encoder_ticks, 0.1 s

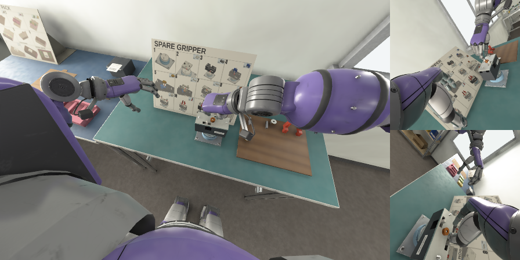R joints 91 37 -101 124 46 -48 14, 375 23 1005, 33 -5 -94, 14 99 0, 8, tips 16 31 123, 16 66 124, 6 43 71, -10 40 64. L joints -12 47 25 126 83 -58 -32, 355 274 1026, 26 -23 -94, -71 61 -35, 74, tips 15 -2 125, 21 -91 126, 4 -92 125, -13 -92 122. Torso joints 524. Base. Head 15 61. Camera 86 17 1402, 47 13 -87, 26 -97 0
3086,2467,904,3464,2574,1504,2208,8,16,31,123,16,66,124,6,43,71,-10,40,64,1909,2584,2332,3484,2996,1393,1679,74,15,-2,125,21,-91,126,4,-92,125,-13,-92,122,524,0,0,2048,2218,2743

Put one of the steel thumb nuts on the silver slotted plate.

3101,2469,911,3472,2594,1495,2205,16,15,26,124,15,69,125,6,43,74,-10,40,66,1909,2585,2332,3484,2995,1393,1679,74,15,-2,125,21,-92,126,4,-92,125,-13,-92,122,524,0,0,2048,2218,2742
